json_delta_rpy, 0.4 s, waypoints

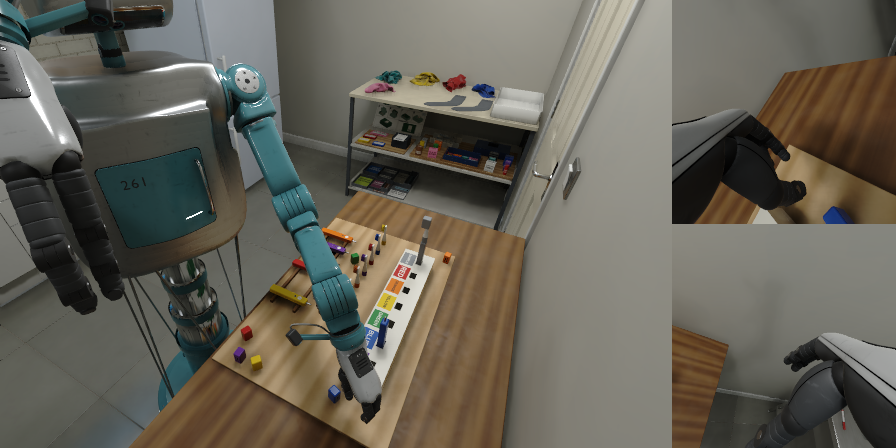R 565 -100 554, 0 0 -100, 100 0 0, 96, tips 15 -12 123, 21 106 124, 4 106 125. L 621 160 69, 0 0 -100, -100 0 0, 18, tips 15 -24 124, 15 -70 126, 7 -43 74. Base. Camera 840 -67 732, -64 47 -61, 58 82 3

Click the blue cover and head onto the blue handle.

{"right": {"position": {"x": -0.4, "y": -0.1, "z": 0.1}}, "left": {"position": {"x": -48.4, "y": -7.6, "z": 3.3}, "rotation": {"roll": 0.0, "pitch": -0.2, "yaw": 6.4}, "thumb": {"thumb_x": 0.1, "thumb_y": 0.1, "thumb_z": 0.0}, "index": {"index_x": 0.0, "index_y": 0.1, "index_z": 0.0}, "middle": {"middle_x": 0.0, "middle_y": -0.1, "middle_z": 0.2}}, "base": {"forward": -0.1, "left": -0.3, "turn_left": 0.0}}
